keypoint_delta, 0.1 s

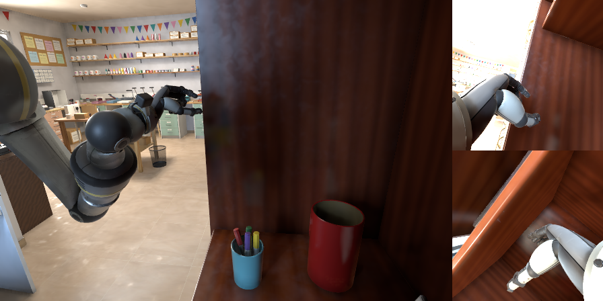R -78 -148 258, 58 -17 79, 76 -22 -61, 81, tips 13 -10 103, 18 89 104, 3 90 105, -11 90 102, -24 88 86. L -74 62 550, 86 23 45, 24 60 -77, 23, tips 13 -15 104, 13 -64 105, 5 -37 63, -8 -34 55, -18 -33 50. Camera 497, -1 31 95, 100 4 0

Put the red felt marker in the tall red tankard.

R500500500 L510517500492529483506534478t500499500i500504500m500500499r500500501l501500500
